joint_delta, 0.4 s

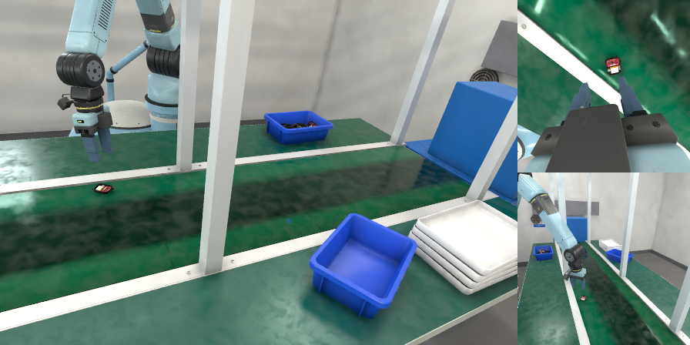R joints 88 28 6 119 12 34 -99, 262 -544 101, 16 2 -99, 12 -99 0, 50. Camera 871 -1272 591, -19 85 -49, 95 29 14

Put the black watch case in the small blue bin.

R425554448480441458561500
